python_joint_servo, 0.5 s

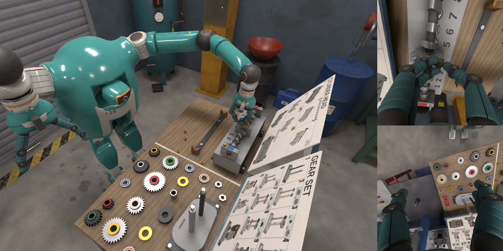R joints 125 85 -84 96 -62 107 131, 418 -319 1205, 0 0 -100, 0 100 0, 126, tips 0 -75 146, 12 74 147, -12 74 147. L joints 98 62 -86 63 -76 85 -139, 587 337 977, 0 -1 -100, -94 -33 1, 5, tips 0 13 146, 12 -11 146, -12 -6 146. Torso joints 471. Base. Camera 901 -341 1629, -49 53 -70, 73 69 1
right.servo_j([2.187, 1.486, -1.461, 1.671, -1.083, 1.869, 2.279])
right.gripper.move(0.126)
right.move_thumb(0.000, -0.075, 0.146)
right.move_index(0.012, 0.074, 0.147)
right.move_middle(-0.012, 0.074, 0.147)
left.servo_j([1.713, 1.077, -1.504, 1.107, -1.332, 1.480, -2.427])
left.gripper.move(0.005)
left.move_thumb(0.000, 0.013, 0.146)
left.move_index(0.012, -0.011, 0.146)
left.move_middle(-0.012, -0.006, 0.146)
torso.move(0.471)
base.move(0.000, 0.000, 0.000)

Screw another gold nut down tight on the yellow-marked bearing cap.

right.servo_j([2.183, 1.483, -1.464, 1.669, -1.084, 1.866, 2.277])
left.servo_j([1.751, 1.062, -1.577, 1.082, -1.286, 1.458, -1.293])
left.gripper.move(0.017)
left.move_thumb(0.000, 0.019, 0.145)
left.move_index(0.012, -0.016, 0.146)
left.move_middle(-0.012, -0.015, 0.146)
